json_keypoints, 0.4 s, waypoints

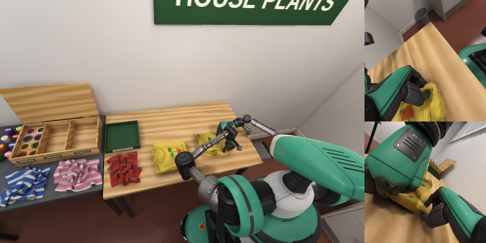R 539 -39 19, 4 35 -94, 8 93 35, 0, tips 16 38 122, 16 58 124, 7 45 63, -10 43 56, -22 42 51. L 412 -33 17, -3 34 -94, -9 93 34, 0, tips 16 -38 123, 16 -58 124, 6 -45 63, -10 -43 56, -22 -42 51. Base. Camera -34 487 971, 60 -24 -76, -26 -96 10
{"right": {"points": [534.7, -80.3, 131.0, 538.4, -48.1, 15.0, 540.0, -29.5, 22.0], "thumb": [15.7, 37.8, 122.5], "index": [16.0, 58.3, 123.6], "middle": [6.9, 44.6, 62.9], "ring": [-10.0, 43.4, 55.7], "little": [-21.8, 41.7, 51.1]}, "left": {"points": [414.8, -74.0, 129.3, 410.9, -23.4, 20.1, 412.7, -42.1, 13.2], "thumb": [15.8, -38.2, 122.5], "index": [16.0, -58.3, 123.7], "middle": [6.3, -45.0, 62.5], "ring": [-10.1, -43.4, 55.7], "little": [-21.9, -41.8, 50.6]}, "base": [0.0, 0.0, 0.000]}

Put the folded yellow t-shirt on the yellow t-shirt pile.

{"right": {"points": [532.1, -25.3, 266.7, 535.7, 6.4, 150.5, 537.3, 25.6, 157.7], "thumb": [16.0, 45.4, 120.3], "index": [17.1, 49.6, 120.7], "middle": [6.8, 44.4, 63.4], "ring": [-10.1, 43.7, 55.5], "little": [-21.2, 41.0, 51.7]}, "left": {"points": [410.8, -21.8, 263.1, 406.6, 29.2, 154.2, 408.4, 10.5, 147.2], "thumb": [15.9, -46.3, 119.9], "index": [17.0, -50.2, 121.2], "middle": [6.2, -45.1, 62.6], "ring": [-10.4, -42.9, 55.8], "little": [-21.4, -41.5, 50.9]}, "base": [0.0, 0.1, 0.000]}
